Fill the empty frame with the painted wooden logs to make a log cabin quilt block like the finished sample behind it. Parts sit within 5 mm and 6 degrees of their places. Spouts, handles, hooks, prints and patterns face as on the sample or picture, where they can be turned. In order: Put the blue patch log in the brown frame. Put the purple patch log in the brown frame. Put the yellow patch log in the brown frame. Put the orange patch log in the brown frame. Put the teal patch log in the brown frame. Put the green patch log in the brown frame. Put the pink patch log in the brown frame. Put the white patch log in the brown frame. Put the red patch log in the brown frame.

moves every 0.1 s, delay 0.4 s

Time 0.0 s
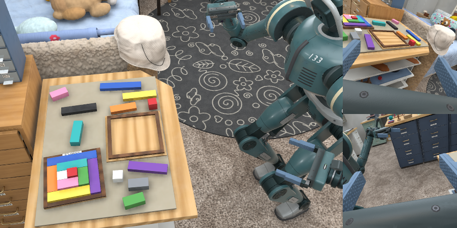C549 R553710539513507401401504487110e583770607 L584728408414508550549490586110e672778414

hold
R500497500 L500497500
R500490500e499490500 L500490500e500491499
R500482500e500482500 L500482500e500482500
R500478500e501477500 L500477500e500477501
R500479500e501478500 L500479500e500478501
R500483500e502482499 L500483500e501481502
R500491500 Le501490502
L500498500
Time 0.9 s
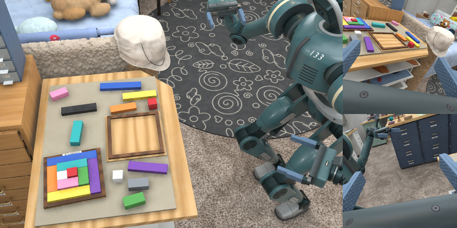C549 R553703539513507401401504487110e583764607 L584721408414508550549490586110e672772413

hold
hold
hold
hold
B506498500
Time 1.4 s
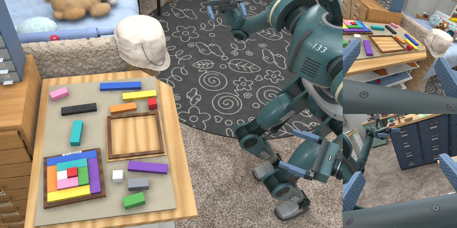C549 R553699539513507401401504487110e583759607 L584717408414508550549490586110e672767414

B516496500
B529492500
B541489500
B551486500
B559484500
B562483500
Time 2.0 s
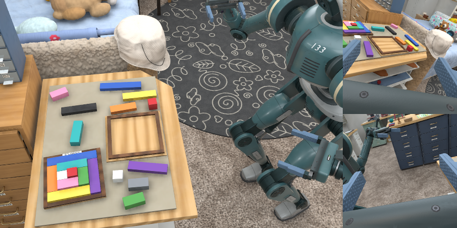C549 R549699539513507401401504487110e577759606 L580717408414508550549490586110e666767413

B564482500
B563483500
B559484500
B553486501
B543488501
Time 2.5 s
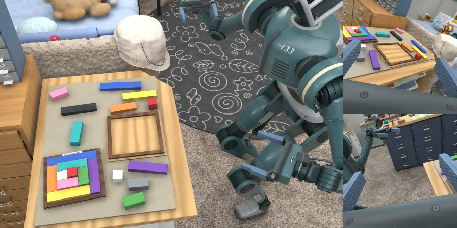C549 R520699538513507401401504487110e546759605 L551717406414508550549490586110e635767412

B532491500
B520494500
hold
hold
hold
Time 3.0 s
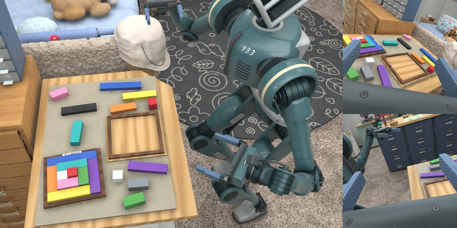C549 R491699536513507401401504487110e519759603 L522717404414508550549490586110e609767410

hold
hold
hold
hold
R500498500 L500498500
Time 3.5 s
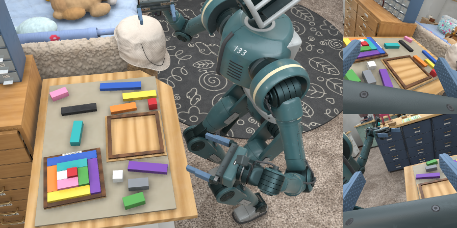C549 R488699536513507401401504487110e518759603 L519717404414508550549490586110e607767410

R500491500e500491500 L500491500e500491500
R500482500e500482500 L500482500e500482500
R500476500e499476500 L500475500e500476499
R500473500e497474502 L500473500e499475496
R500474500e497475502 L500474500e499476497
R500477500e499478500 L500478500e500478500
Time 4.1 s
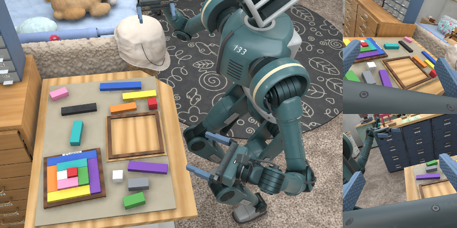C549 R488695536513507401401504487110e517755603 L519713404414508550549490586110e607763410

R500480500e501480499 L500480500e500479501
R500481500e502480499 L500481500e500479502
R500486500e505484498 L500485500e501482505
R500494500
hold
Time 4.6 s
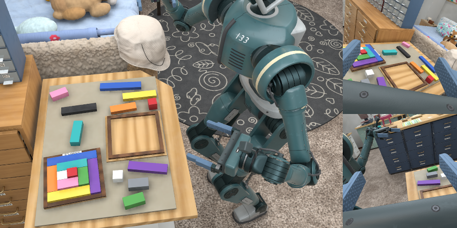C549 R488682536513507401401504487110e516743604 L519700404414508550549490586110e607751409

hold
hold
hold
R497503500501503499460
R494509499503506498460
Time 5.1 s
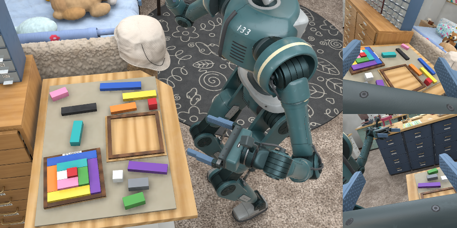C549 R488679536513507401401504487110e518739603 L519697404414508550549490586110e607747410

R489517499505510496460
R484524499507514495460
R479531499508516494460
R477536499508517494466
R476538499508517494500
R477537499508517495500
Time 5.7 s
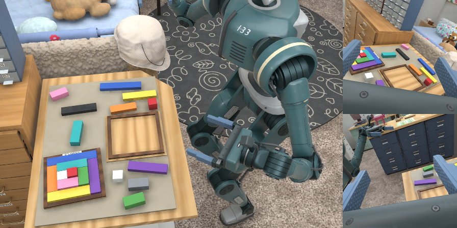C549 R484684535503512401400509498085e523740605 L519697404414508550549490586110e607747410

R477537499508517495500
R477537500508516494500
R477537500508516494500
R477537500508517494500
R478538501508517494500e508504497
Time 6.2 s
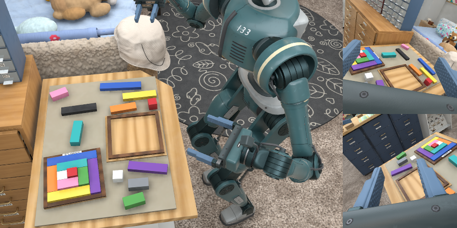C549 R472703535476527407406517529047e534743606 L519697404414508550549490586110e607747410

R478538501508517494500e505505495
R478538501508517494500e502505493
R478537502508516494500e500505492
R478537502508516494500
R478537502508517494500
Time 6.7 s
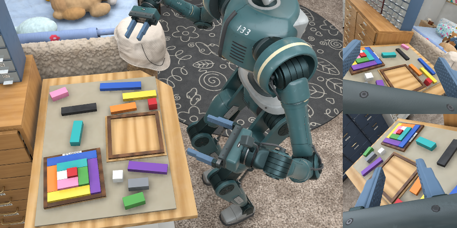C549 R461723535455544422421520558047e539745606 L519697404414508550549490587110e607747410

R478538502509517494500
R478537503508517495500
R479537503508517495500
R479537503508517494500
R480537503508516494500
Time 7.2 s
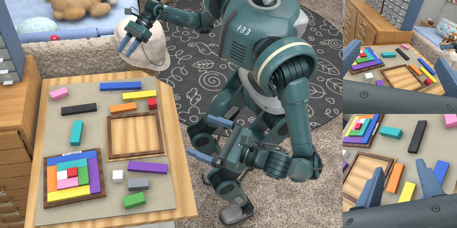C549 R450742536441559445444518581047e537749600 L519697404414508550549490587110e607747410

R481536501508516494500e483501487
R485531498507515494500e464478522
R489527500507514494500e447455544
R493523506506512495500e452454537
R497516507505509496500e468468517
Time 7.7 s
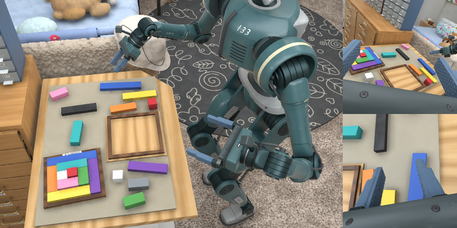C549 R439762538436572473471510595047e532753589 L519697404414508550549490587110e607747410

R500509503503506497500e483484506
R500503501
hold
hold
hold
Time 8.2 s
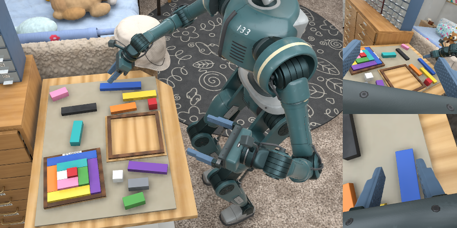C549 R435773539438578496493500600047e512736602 L519696404414508550549490587110e607747410

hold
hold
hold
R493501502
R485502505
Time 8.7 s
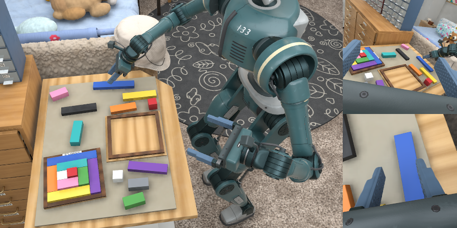C549 R435773539438579497494499600047e512736602 L519697404414508550549490586110e607747410

R473506508
R468510509501501500500
R474510507
R485507505
R495503502
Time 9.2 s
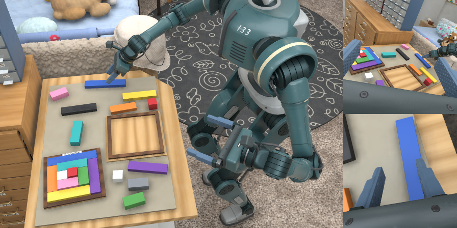C549 R431774541438579497494499600047e510735601 L519697404414508550549490586110e607747410

hold
hold
R500500500
hold
R498502500
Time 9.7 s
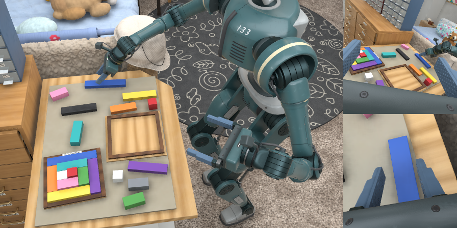C549 R421778543438579498495499600047e508735598 L519697404414508550549490586110e607747410

R496504500
R494507500
R493510501500500501500
R495512501
R497513501
R499510500
R500507500
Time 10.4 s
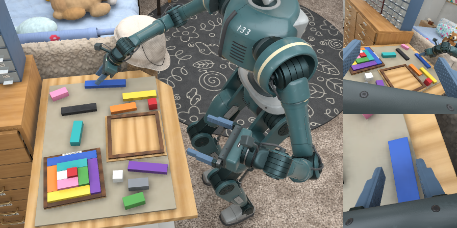C549 R420780543438579498495499600047e507736597 L519697404414508550549490586110e607747410

hold
hold
R500500500500500500460
R500500500500500500460
R500500500500500500460
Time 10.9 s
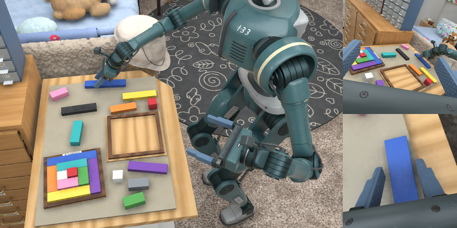C549 R419785544438578498495499600047e508737596 L519697404414508550549490586110e607747410

R500500500500500500465
hold
hold
R500493500
R501486499500499500500
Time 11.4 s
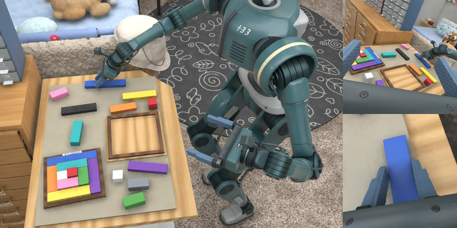C549 R419785544438578498495499600034e508737596 L519697404414508550549490586110e607747410

R503475495500496500500
R507469489500491500500
R512473481500486500500
R517484475500483500500
R521493469500481500500
R523498467500481499500
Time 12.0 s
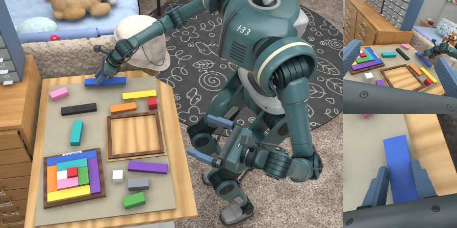C549 R419778542438578495491499600034e507734598 L519697404414508550549490586110e607747410

R524500465500481499500
R524500465499481500500
R523500466499481500500
R524500466500481500500
R524499466500481500500
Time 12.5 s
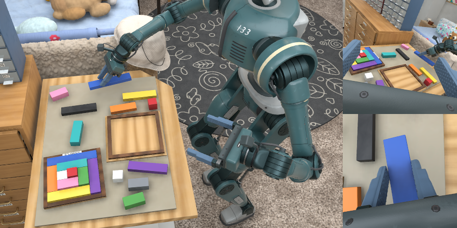C549 R429772528443579477461499592034e506733600 L519697404414508550549490586110e607747410

R525500467500481499500
R525500467500481499500
R525500466499481500500
R524500467499481500500
R525500467500481500500
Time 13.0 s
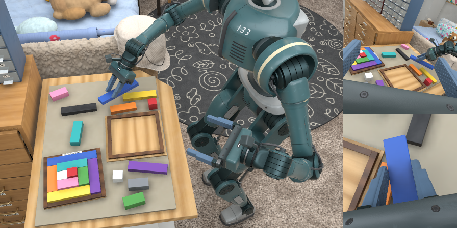C549 R441772510454579459432499573034e504734596 L519697404414508550549490586110e607747410

R524499468500481500500
R525499467500481500500
R524500468500481500500
R525501469500481499500
R525500468500481499500
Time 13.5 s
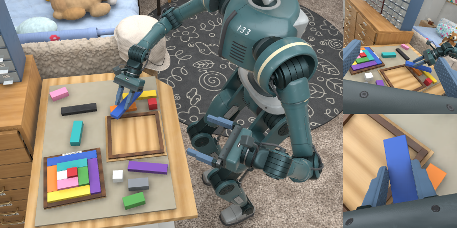C549 R454772492472579445411500546034e500735589 L519697404414508550549490587110e607747410

R525500469500481500500
R523502472500481500500
R520505476499483500500
R514506483499486500500
R509504490500490500500
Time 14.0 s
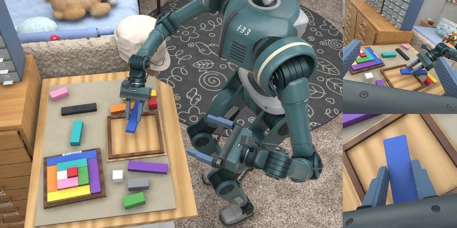C549 R466772475493579439401501513034e495735577 L519697404414508550549490587110e607747410

R504502496
hold
R500500500500500500500
hold
R500500500
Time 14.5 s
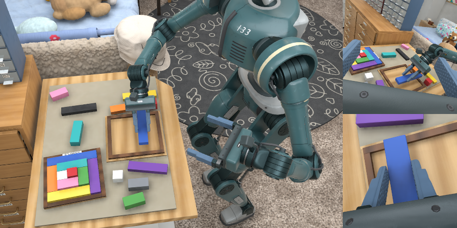C549 R474774465509578439401501487034e493735570 L519697404414508550549490587110e607747410

R502501500
R505503501
R510505501
R514507501
R516509501
R516510502500499501500
R512510502
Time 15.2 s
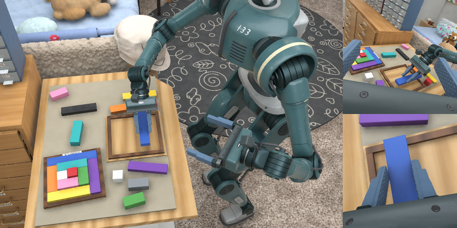C549 R476775465509578439401501487034e494736571 L519697404414508550549490586110e607747410

R508509501
R503507500
R502506500
R501505500
R501505500
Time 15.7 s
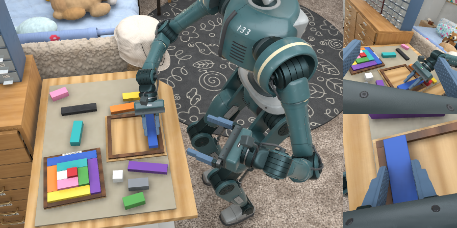C549 R483780466508579439401500486034e497739572 L519697404414508550549490586110e607747410

R501504500
R500504500
hold
hold
hold
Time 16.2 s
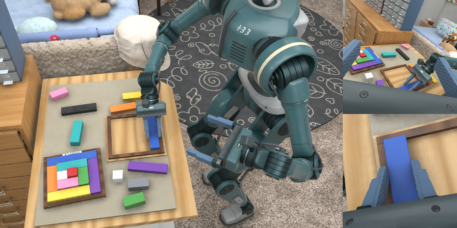C549 R484783466509579439401500486034e498740572 L519697404414508550549490586110e607747410

R500500500500500500511
hold
hold
hold
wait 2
R500496500 L499502501500500499460
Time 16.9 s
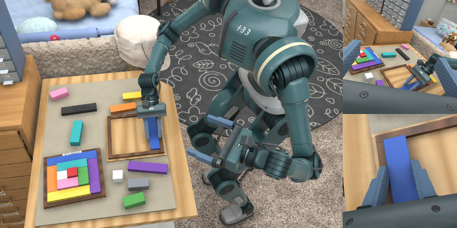C549 R484784466509579439401500486035e498740572 L519697404414508550549490586110e607747410

R500490500 L497505502499499498460
R498481503500504500500 L493512505498498496460
R496473507500508500500 L487520508497497493460
R493472512500513500503 L483527511497496491460
R491480517500517500500 L481531513496496491464
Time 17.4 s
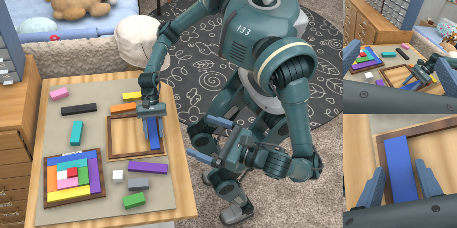C549 R484782466508579439401500486045e498739572 L518698405414509550549490587102e607747410

R489489521500519500500 L479534514496496491500
R488496524500519500500 L478535514496496491500
R487499524500519500500 L479535514496496491500
R487499525500519500500 L479535514496496491500
R487498525500519500500 L479535514496496491500
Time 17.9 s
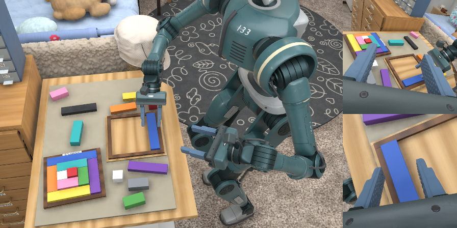C549 R480771473493578438401500511048e499738579 L510711410413524543542489590057e610747412

R487498526500519500500 L479535514496496491500
R487499525500519500500 L480534514496496491500
R487499525500519500500e509500512 L480534514496496491500e483507503
R487499526500519500500 L479535514496496491500e480509506
R487498526500519500500 L479535514496496491500e479509507
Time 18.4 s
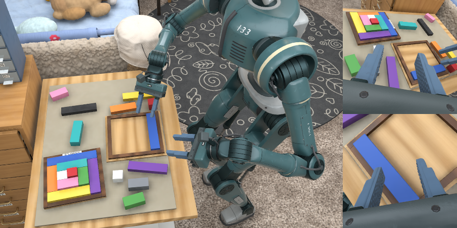C549 R473770486472578444410499544048e505739589 L499730418415541534533490594048e608747412

R488499527501520500500 L480534515496497491500e478509508
R488499526501520500500 L480534514497497491500
R488499526500519500500e505499507 L480534514496496491500
R488499525500518500500e491485512 L480534514496496491500
R489499526500519500500e475468516 L480533515496496491500
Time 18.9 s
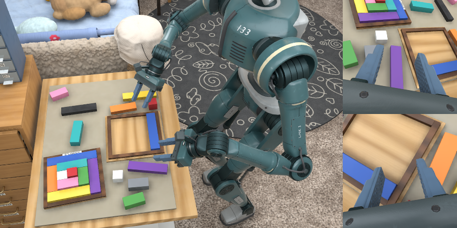C549 R467769500455578458431499572048e510740595 L488748425421556525525492596048e598751415

R489499527501520499500e470460516 L480534514496496491500
R490500527500519499500e475464511 L483532513496496491500
R491499525500519499500e481472505 L486529511497496491500
R493499519500517500500e487483501 L490522507497497492500
R495499512500513500500e492492498 L494515504497498494500
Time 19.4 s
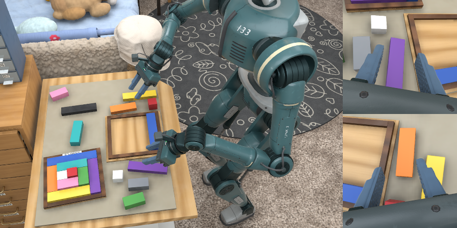C549 R461768514442578476460498591048e504730601 L477766432429569515517495598048e586756422

R497501507500508500500e496497498 L498509502
R499500503e498499499 L500503501500499499500
Re500500499 L500500500
hold
hold
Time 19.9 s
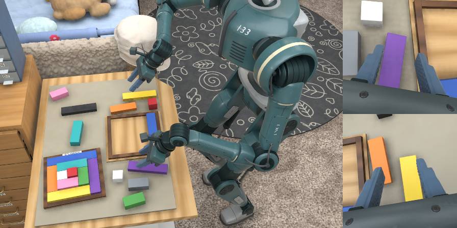C549 R458768522438578491485499599048e498722602 L473776435438578508511499599048e578757427

L501502498
L502504497
L504508496499499500500
L505511495
L504513496499499501500
